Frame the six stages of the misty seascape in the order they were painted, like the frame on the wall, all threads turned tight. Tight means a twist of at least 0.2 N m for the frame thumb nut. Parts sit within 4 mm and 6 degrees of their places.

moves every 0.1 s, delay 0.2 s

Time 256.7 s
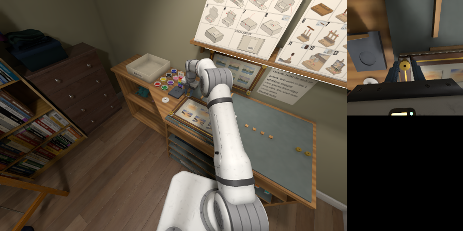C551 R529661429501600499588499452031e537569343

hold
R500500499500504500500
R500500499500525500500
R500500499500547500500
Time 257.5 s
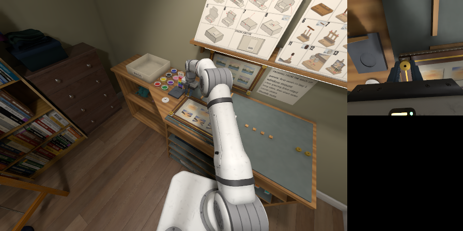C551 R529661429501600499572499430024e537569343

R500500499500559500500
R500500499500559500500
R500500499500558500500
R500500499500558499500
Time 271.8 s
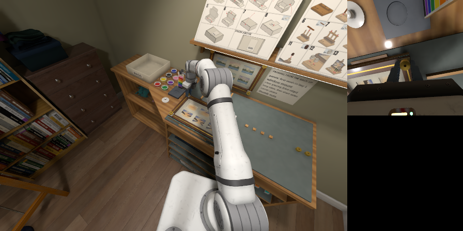C551 R529662429500600500569500572025e537569343

hold
R500498499
R500491499
R504482497500500500505
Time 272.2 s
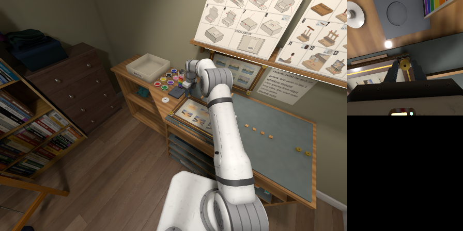C551 R529661429500600500569500572035e537569343

R519480487500498500500
R535483476500495500500
R547490467500489500500
R551498464500482500500
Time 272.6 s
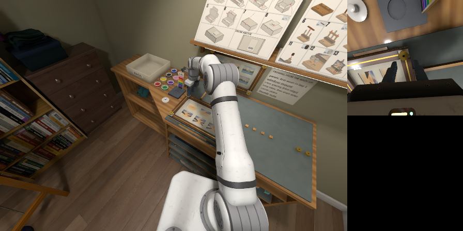C551 R535655425500600500567500574040e539564340

R553502463500476500500
R554502463500472499500
R554501463500471499500
R553501463499470500500
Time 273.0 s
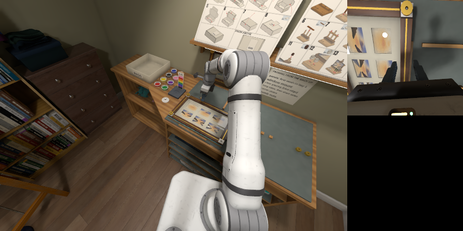C551 R557654409500600500542500591040e550550331

R553502463499470500500
R553502464500470499500
R553502463500470499500
R553502463499470500500
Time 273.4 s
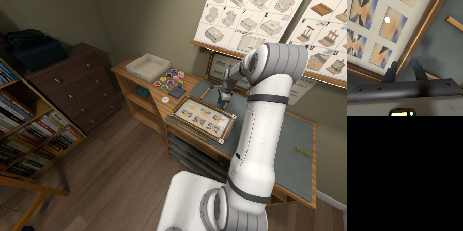C551 R580655393500600500499500600040e561542322

R554502464499470500500
R554502464500470499500
R553502463500469499500
R553502463499469500500
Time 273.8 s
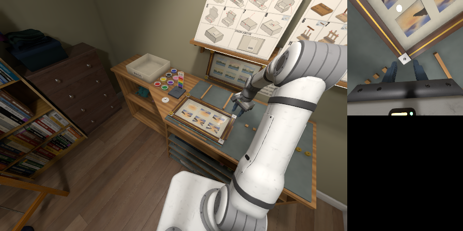C551 R604656377500600500455500589040e573538314

R553502464499470500500
R553502463500470499500
R553502463500470499500
R553502463500470500500
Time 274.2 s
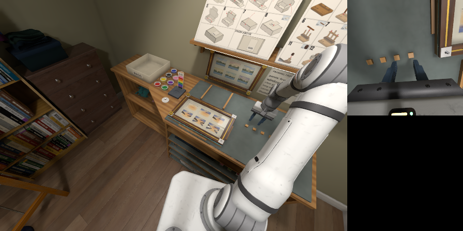C551 R627657360500600500420500560040e584537306

R554503464500470500500
R554502463500470499500
R553502463499472499500
R553502464499475499500
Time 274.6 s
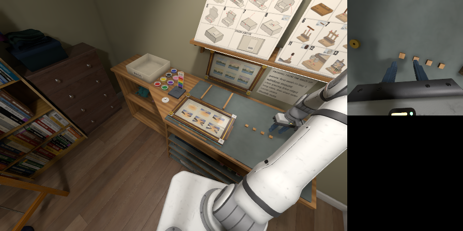C551 R651658344499600500402499519040e596539299

R551503465500481499500
R547504468500488499500
R531510479500494500500
R514515491
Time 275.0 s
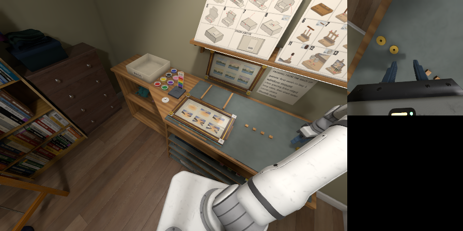C551 R673659328500600500401500486040e608544291

R503510498
R500503499
hold
hold
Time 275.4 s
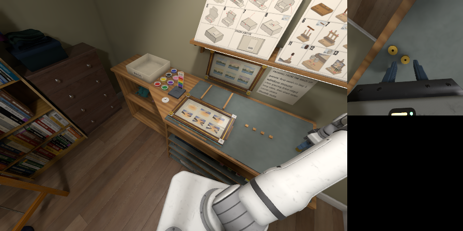C551 R679664324499600500402499483040e614549289

R500505501
R500510500
R500514500
R500514500
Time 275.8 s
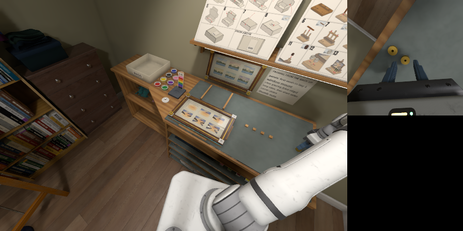C551 R679665324500600500402500483040e615549290

R500512500
R500509500
R500506500
hold
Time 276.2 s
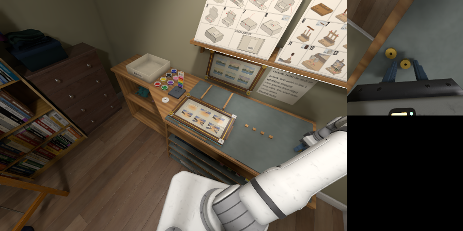C551 R679671324500600500402499483040e617552291

hold
R500499500500500500476
hold
hold
hold
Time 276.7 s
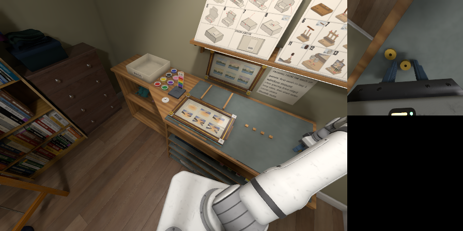C551 R679672324500600500402500483038e617553291

hold
hold
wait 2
R499490500
R496481502500499500500
